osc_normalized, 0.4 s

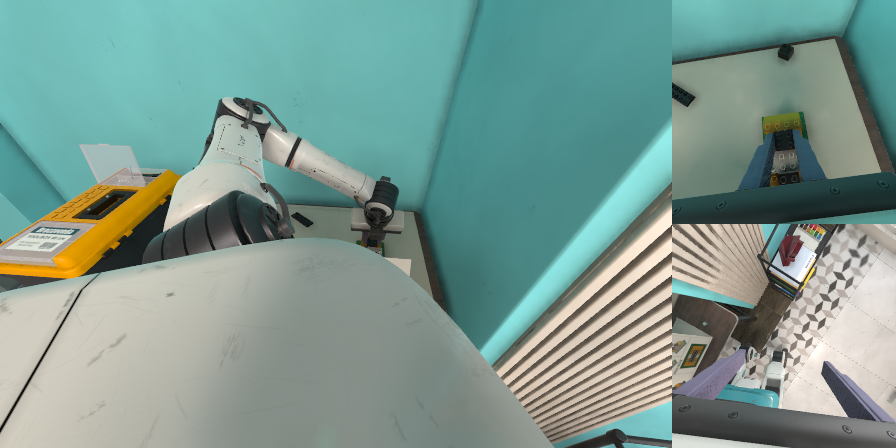R 342 -146 419, 0 0 -100, 0 -100 0, 128. L 358 580 86, 18 43 -89, 92 -39 0, 30. Base. Head 73 40. Camera 92 79 608, 22 74 -64, 96 -29 0

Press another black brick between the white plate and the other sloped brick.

[0.000, 0.000, 0.000, 0.000, 0.000, 0.000, -1.00, 0.000, -0.001, 0.063, 0.000, 0.007, -0.001, 0.29, 0.000, 0.000, 0.000, 0.000, 0.000]
